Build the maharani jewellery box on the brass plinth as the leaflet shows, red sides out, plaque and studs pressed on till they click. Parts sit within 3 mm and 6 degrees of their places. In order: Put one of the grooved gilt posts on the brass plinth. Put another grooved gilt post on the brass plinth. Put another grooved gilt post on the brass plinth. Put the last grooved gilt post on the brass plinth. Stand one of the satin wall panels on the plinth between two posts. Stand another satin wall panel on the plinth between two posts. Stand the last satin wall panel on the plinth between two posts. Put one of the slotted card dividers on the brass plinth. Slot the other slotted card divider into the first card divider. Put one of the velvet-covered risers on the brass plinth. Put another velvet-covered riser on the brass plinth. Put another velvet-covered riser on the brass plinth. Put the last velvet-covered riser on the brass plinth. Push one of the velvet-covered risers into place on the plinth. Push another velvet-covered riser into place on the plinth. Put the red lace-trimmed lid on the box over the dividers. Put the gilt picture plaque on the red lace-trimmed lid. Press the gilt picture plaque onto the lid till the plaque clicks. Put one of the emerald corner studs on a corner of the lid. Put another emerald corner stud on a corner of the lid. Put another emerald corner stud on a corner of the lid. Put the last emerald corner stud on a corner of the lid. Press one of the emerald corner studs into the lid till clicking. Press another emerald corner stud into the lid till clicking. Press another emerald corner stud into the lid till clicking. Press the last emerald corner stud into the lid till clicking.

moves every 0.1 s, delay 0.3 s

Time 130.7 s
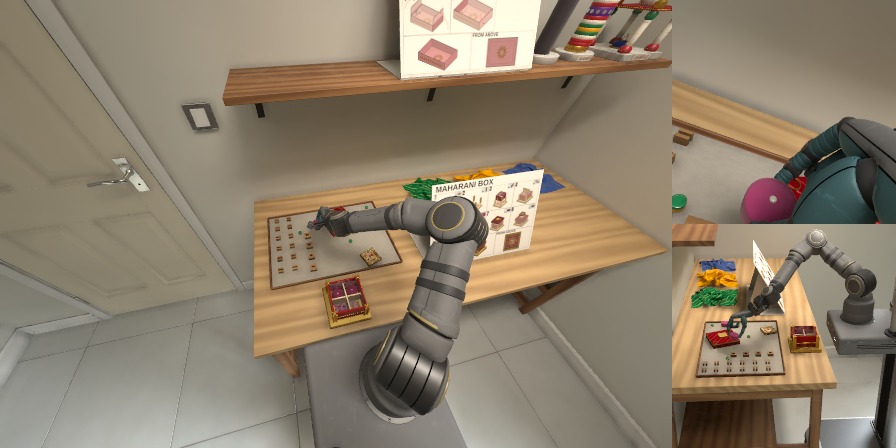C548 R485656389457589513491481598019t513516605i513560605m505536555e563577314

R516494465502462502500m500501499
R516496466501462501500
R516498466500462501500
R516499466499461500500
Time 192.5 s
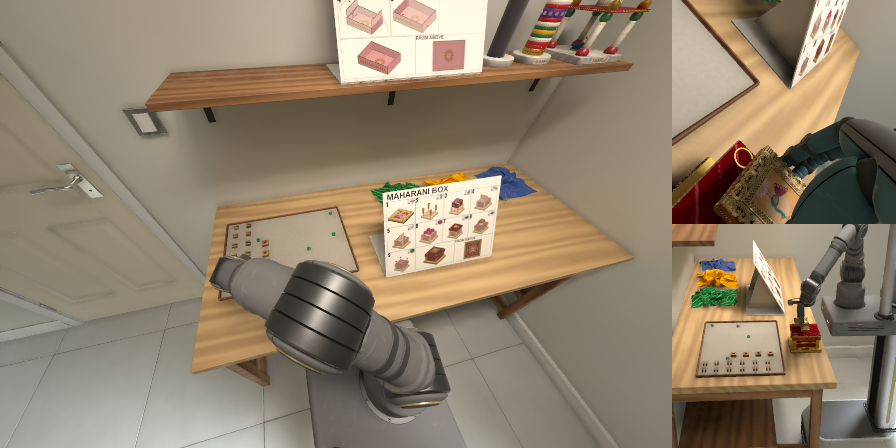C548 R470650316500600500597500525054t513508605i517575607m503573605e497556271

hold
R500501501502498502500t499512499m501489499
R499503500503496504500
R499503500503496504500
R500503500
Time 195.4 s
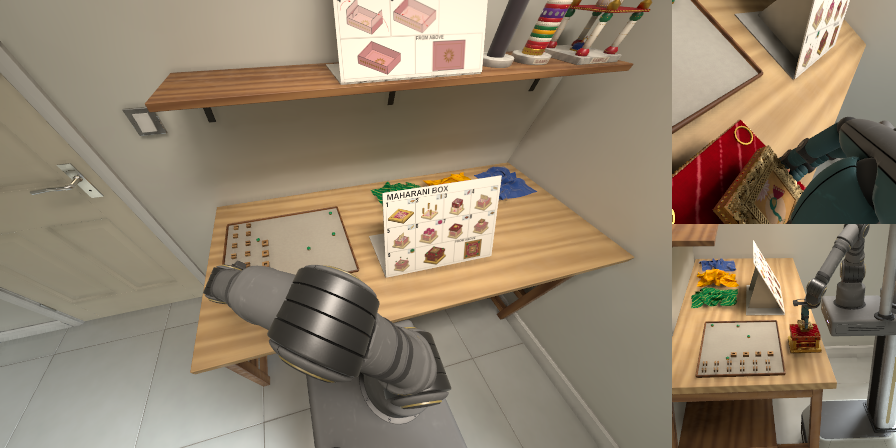C548 R468650313496600503596503526058t513505605i517576608m503575606e498555269

Rt499500500i501513497m500497500
Ri501512497m500492500
Ri500509498m500488500
Rt500504500i500501500m500501500
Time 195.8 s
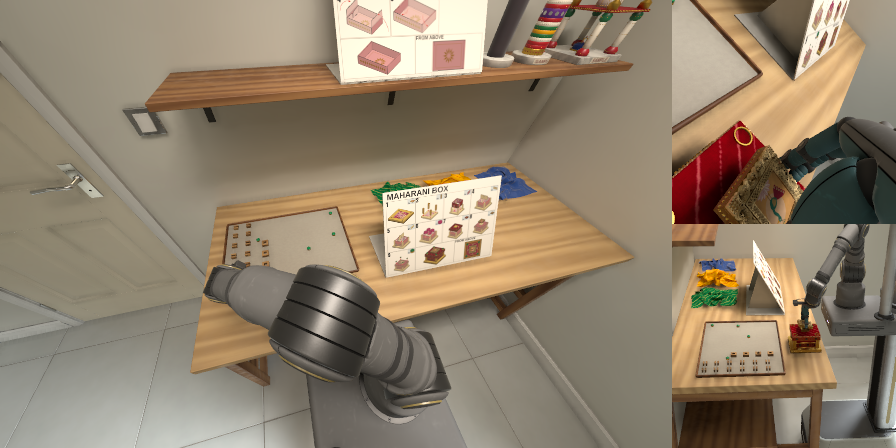C548 R468650314496600503596503526059t513505605i517579607m503575606e498555269

Rt501512500i500495501m500503499
Rt501518499i500492502m500501499
Rt500514499i500493502m501496499
Ri500496501m501490499
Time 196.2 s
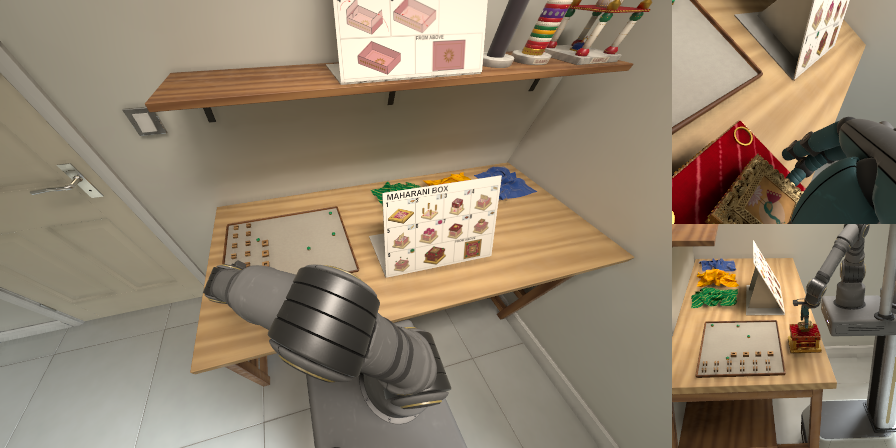C548 R468650314496600503596503526061t513506605i518585606m503573606e498555269

R501500501i500497500m501488499
R501501500
Rt499510499
R501501500t499511499i500499500m500490499
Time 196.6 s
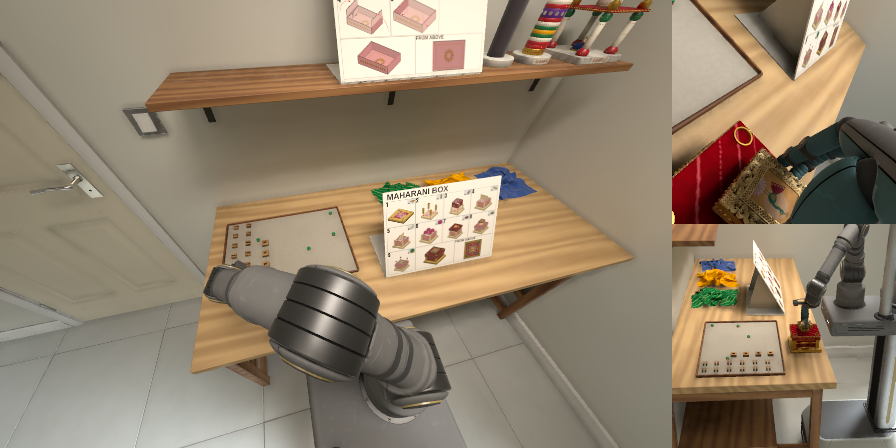C548 R468650314496600503596503526054t514510605i518578607m503576605e498555269

R501501501
hold
hold
hold
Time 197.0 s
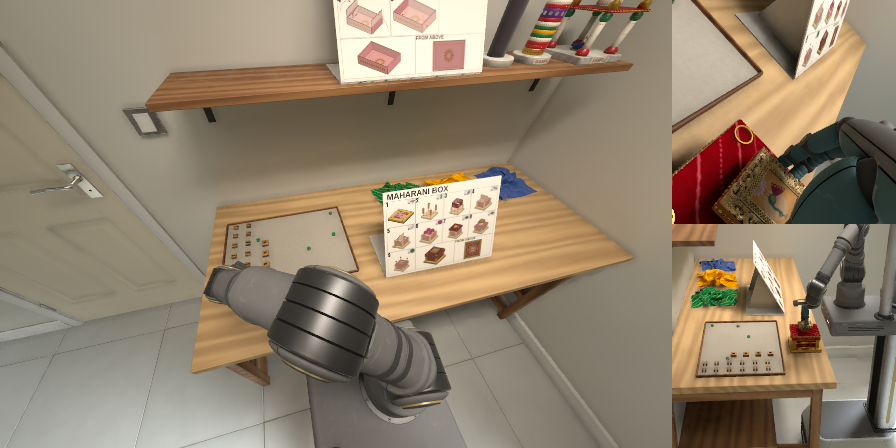C548 R468651313496600503596503526054t513509605i518577607m503575606e498555269

R499500500504500499500
R496500500506499497500
R497501500505499497500
R499501500
R501503501
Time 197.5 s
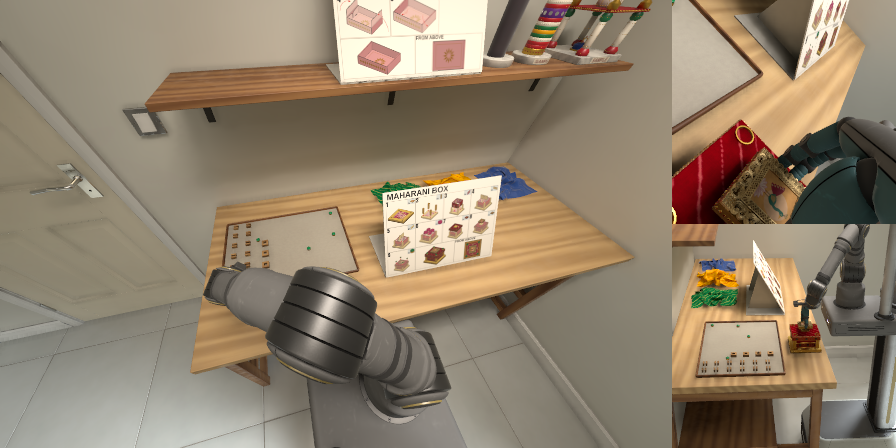C548 R467651313497600505596502526054t513509605i518577607m503575606e497555269

R501504501
R501506501
R501506500
R501504500
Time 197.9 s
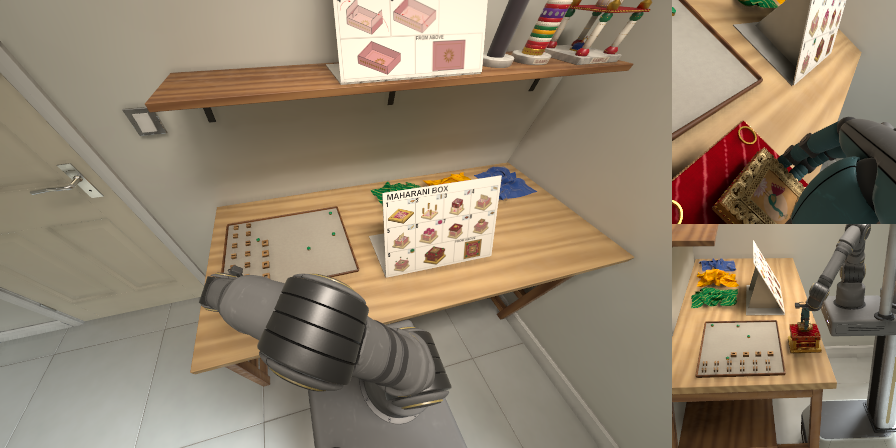C548 R467652313499600508596499527054t513509605i518577607m503575606e495557268

hold
Rt498511499
hold
hold
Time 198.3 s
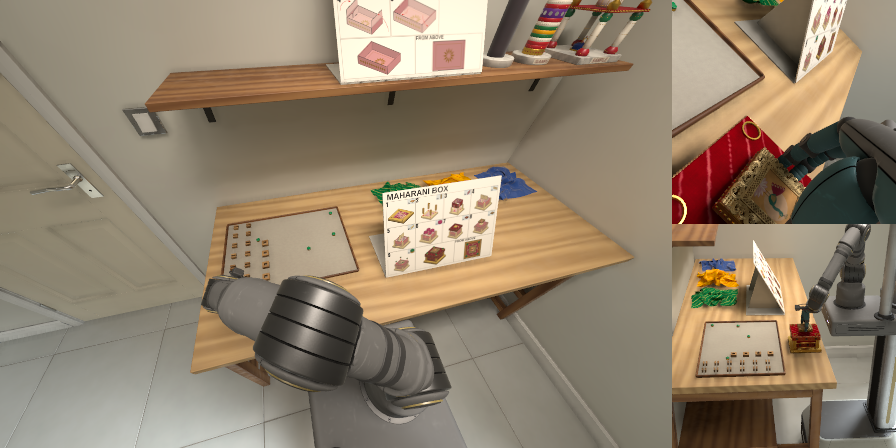C548 R467654313499600508596499527054t513510605i518577607m503575606e494558268

Rt499506500i500499500m500495500
Rt501500500i500501500m500499500
Rt501499500m500501500
Rt501498500i500502500m500501500
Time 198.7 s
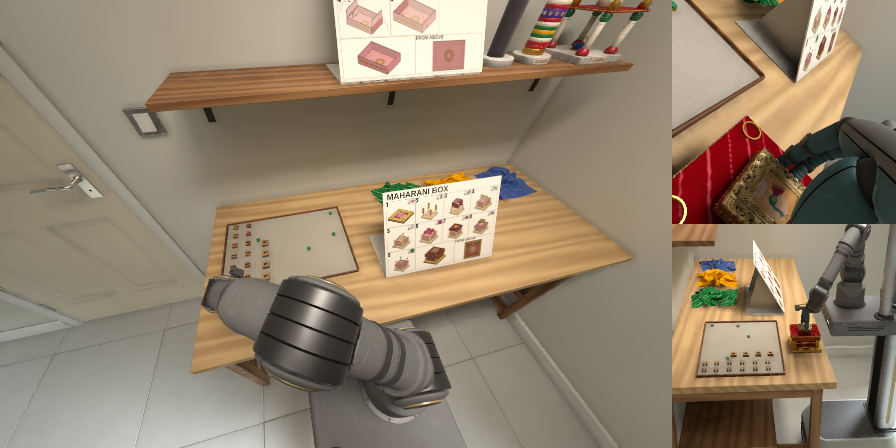C548 R467654313499600508596499527054t513509605i518577607m503575606e494558268

Rt500498500i500502500m500502500
Rt500497500i500503500m500503500
Rt500491500i500505499m500505500
Rt499491500i500506499
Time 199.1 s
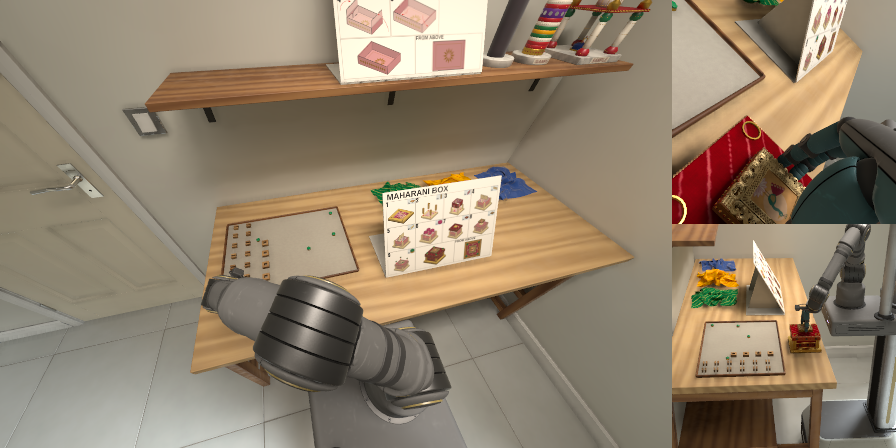C548 R467654313499600508596499527058t514507605i518579607m503577606e494558268

R501500501
Ri500502499
R501499501
R501497501t500499500i500498500
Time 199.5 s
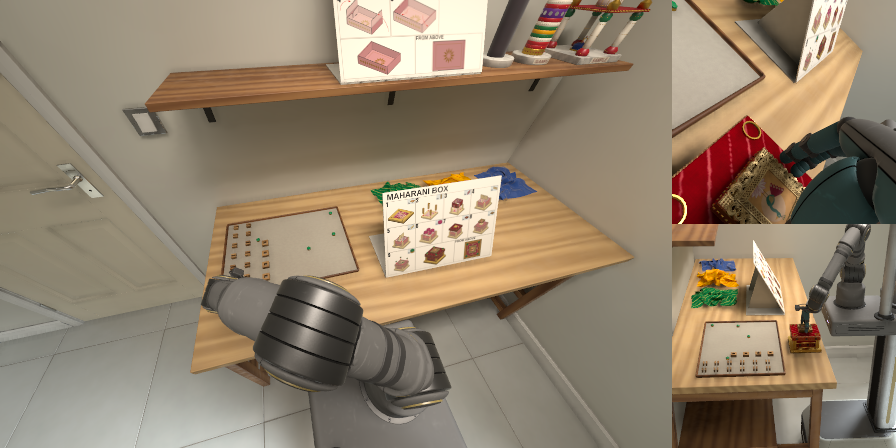C548 R467654313499600508596499527071t513499605i518584606m503581606e494558268

R501495501i500497500
R502493501i500497500
R503492501501500500500
R503492501
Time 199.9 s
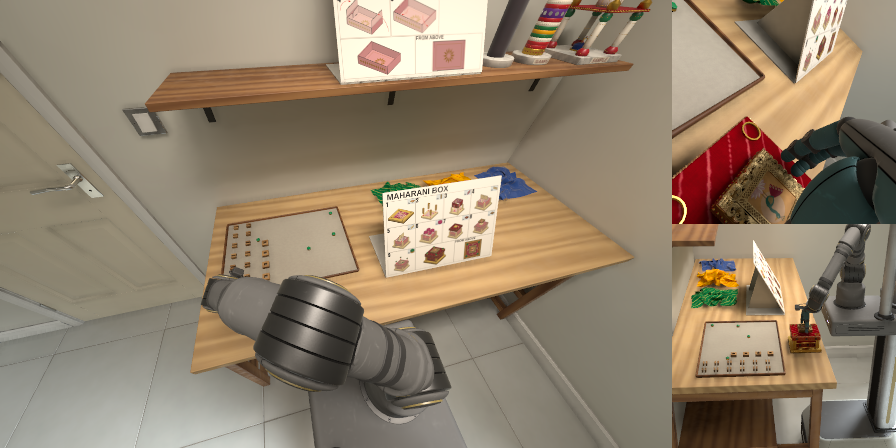C548 R467653313499600508596499527073t513497605i518583605m503582606e495557268

R502493501
hold
hold
hold
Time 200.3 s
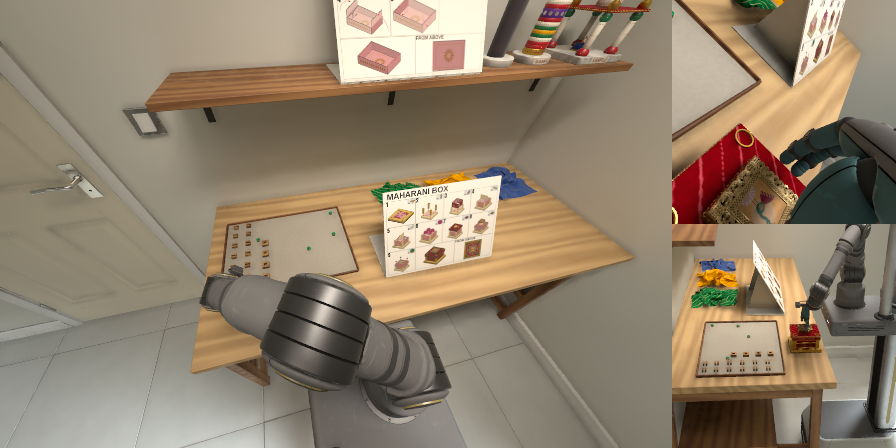C548 R467650313499600509596499527073t513497605i518582605m503582606e496556267

Rt500502500i500497500m501498500
Rt500508500i500491500m501493500
Rt500511500i500488500m500489500
Rt500511500i500488500m500489500
Rt500511500i500488500m500488500
Rt500510500i500490500m500488500
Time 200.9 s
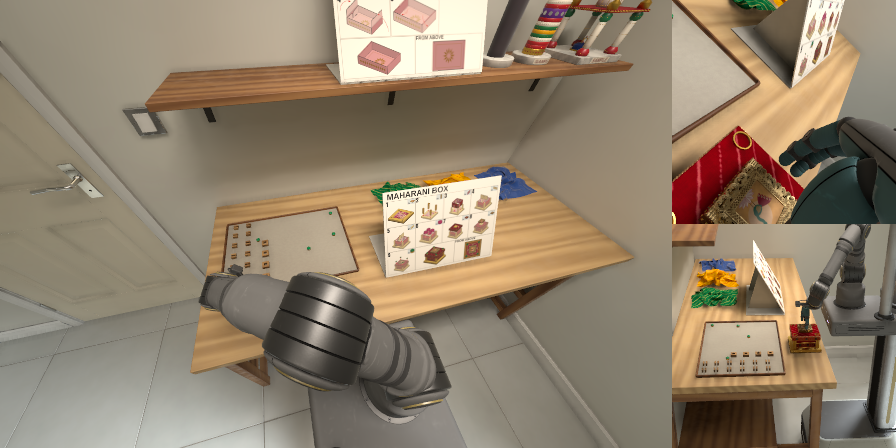C548 R467650314499600509596499527063t513501605i518576605m504578606e497556267

Rt500510500i500495500m500494500
Rt500503500i500496500m500495500
Rt500503500i500498500
Rt500502499i500497499m500497499
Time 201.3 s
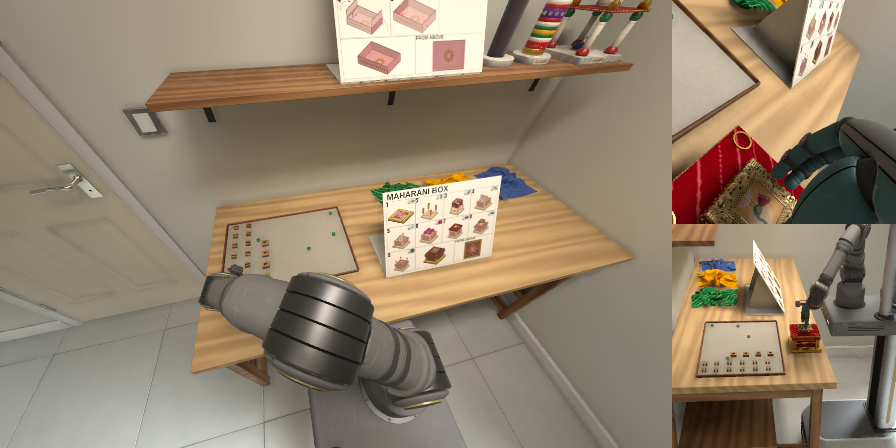C548 R467650313499600509596499527036t513514605i518562605m504563606e497556267

Rt500507499i500495499m500496499
R502501500500500501500t500501500i500501500m500500499
R502503500i500502501m500501500
hold
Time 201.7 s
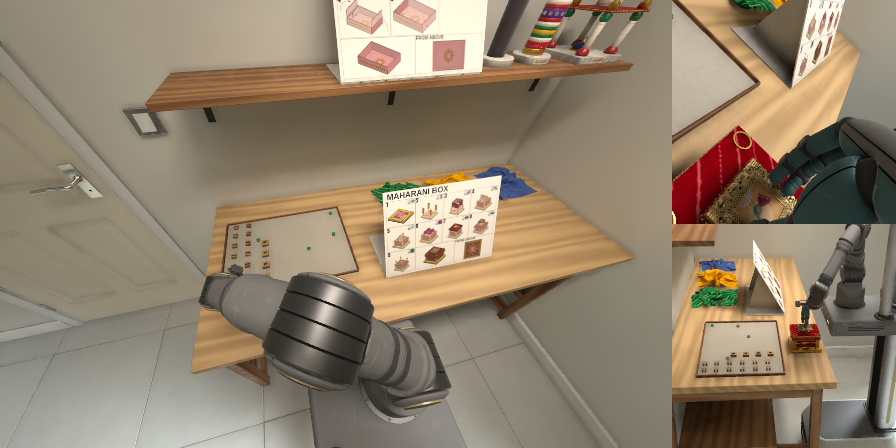C548 R467650313499600509596499527028t513518604i518559605m504559605e497556267

hold
R501500501
hold
hold
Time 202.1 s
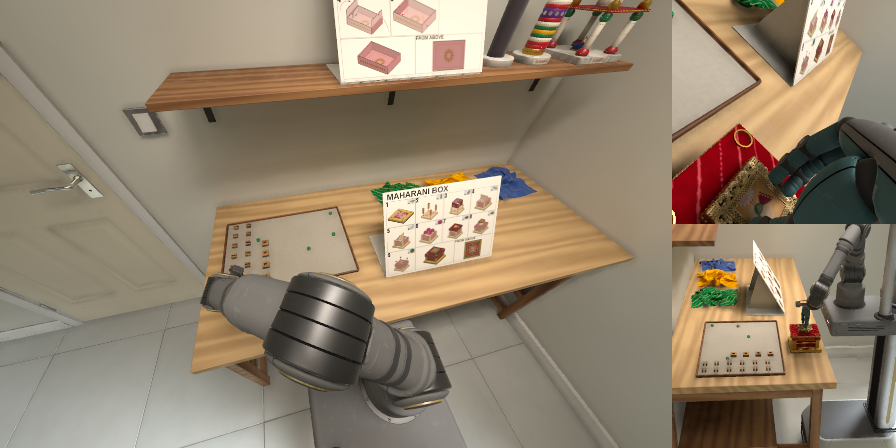C548 R468651313498600509596499527028t513519605i518560606m504560605e497556267

R501501501t500497500i500502500m500503500
R501504501499501500500
R501506501t500498500m500502500
R500508501
R500511501
R500514501
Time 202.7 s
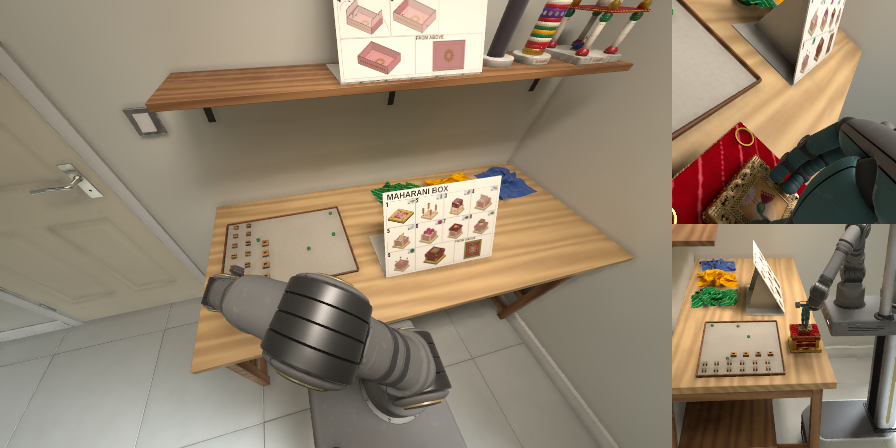C548 R468652313498600509596499527032t512517605i518561606m504561605e496556268

R500515501m500501502
R500515501m500501502
R499516501t501499501
R499515501i500501500
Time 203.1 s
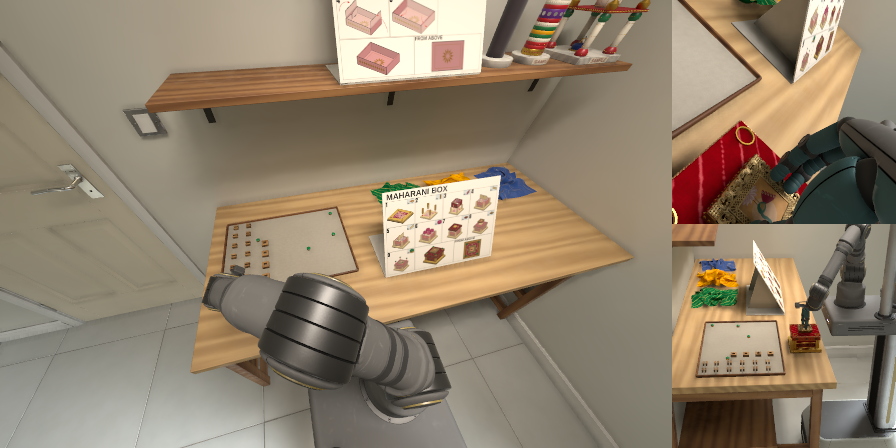C548 R467652314498600509596500526032t512517604i518562605m504562604e495557268

R499512501m500502503
R499508501
R499504501m500503503
R499500501
R499496501
R500493501
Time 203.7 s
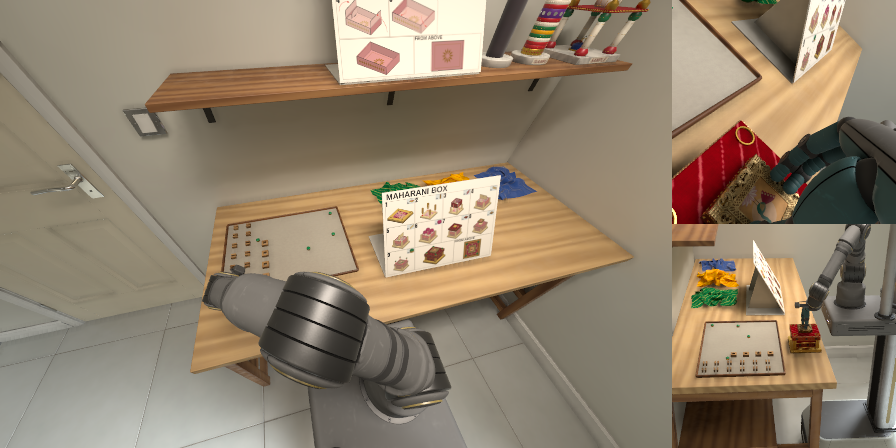C548 R467652314498600508596500526032t512517604i518562605m504561604e495557268

R501494501
Rm500499499
Rt500500499
hold
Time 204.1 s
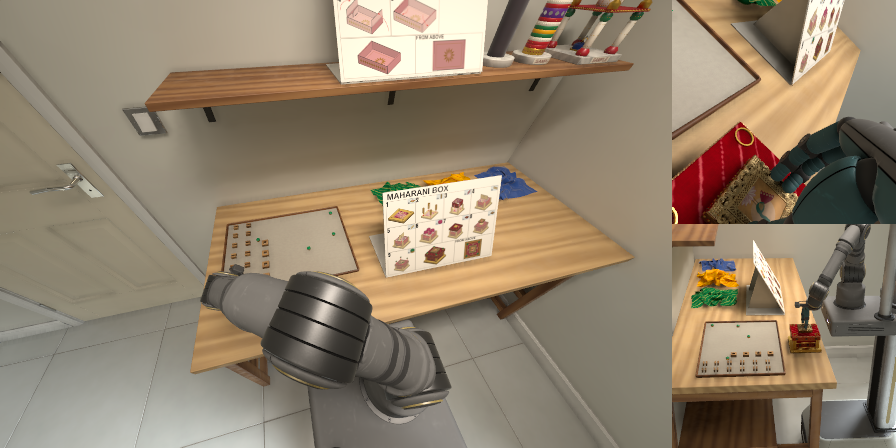C548 R468650313498600508596499526035t513516605i518562605m504564607e497556268

Rm500499499
hold
Rt499497501i499504501m500496498
Rt499489502i498512502m500486489
Rt500480501i497521500m501476473
Rt500478498i496521497m501480465
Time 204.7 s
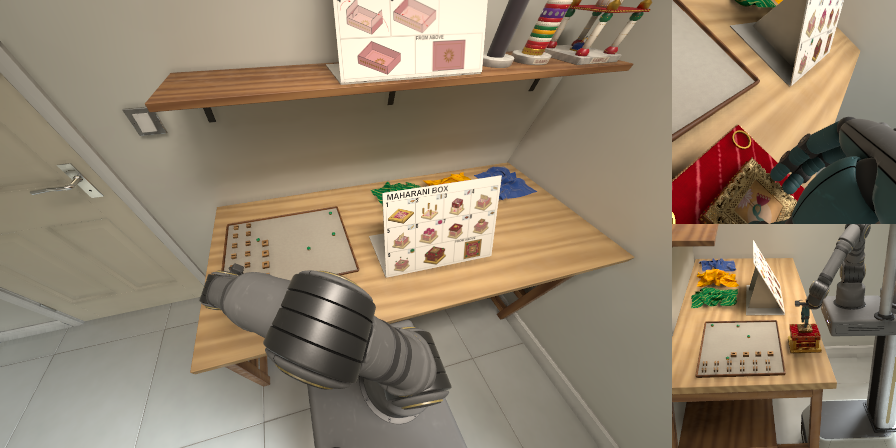C548 R468650313498600509596499526034t513515604i518563606m504561605e497556268

Rt501484497m501489470
Rt500491498i498507498m501498487
Rm501499494
Rm500500497
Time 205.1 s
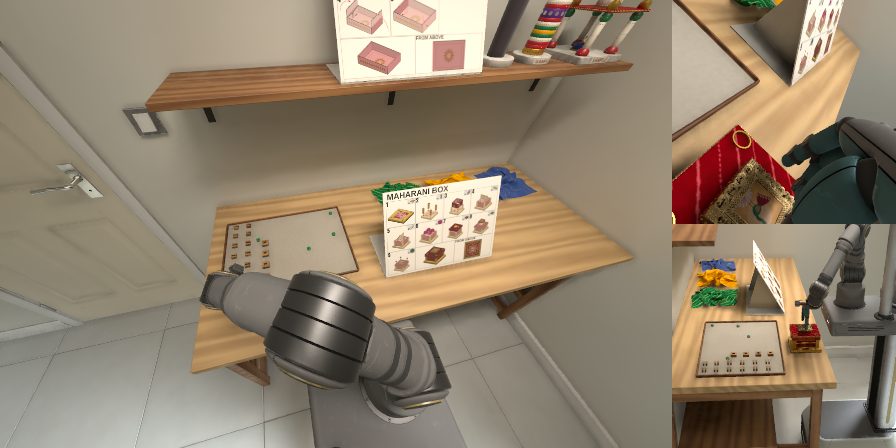C548 R468650313498600509596499526056t513493604i514586605m505537570e497556268

R501499502t500502501i500492502m500500497
R502498511500499500500t500508501i500488501
R503497523499498500500t500513501i500487501
R505497539499498500500i500488500
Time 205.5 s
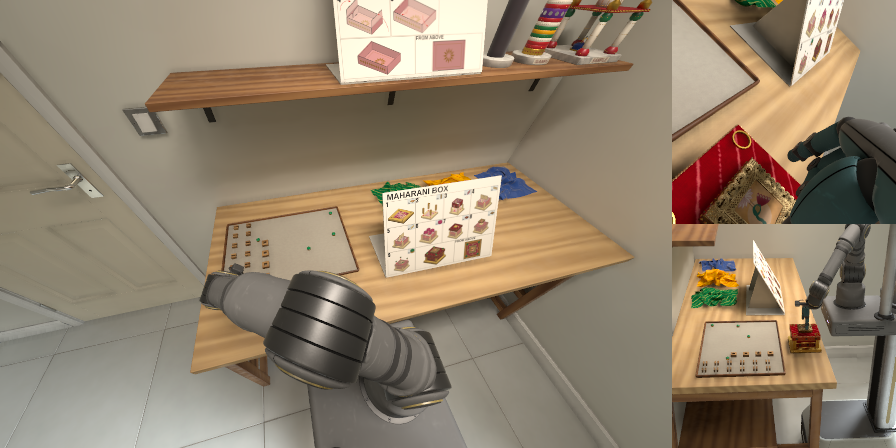C548 R468650314498600509596499526060t513490603i513587604m505537563e497556268

R507499552498497499500t500509500i500488500
R508500561498496499500t500505499i500488500
R508502565497496499500t500503498i500490500
R508507566498496500500t500508499i500495500
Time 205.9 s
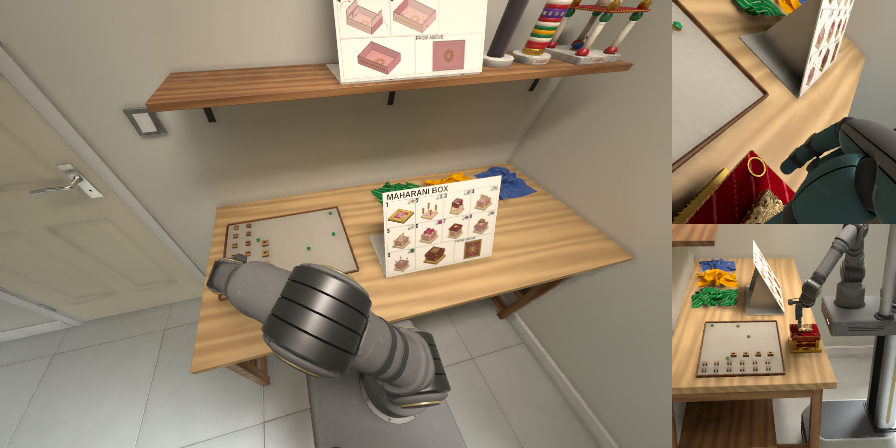C548 R469649326498600507596499529038t513503606i513571605m505537563e495557272

R508515565498496500500t500510500i500497500
R508524562498496500500t500507500i500499500
R508531558498496500500t500502500i500494499m500500499
R507535552498497500500t500501500i500499500
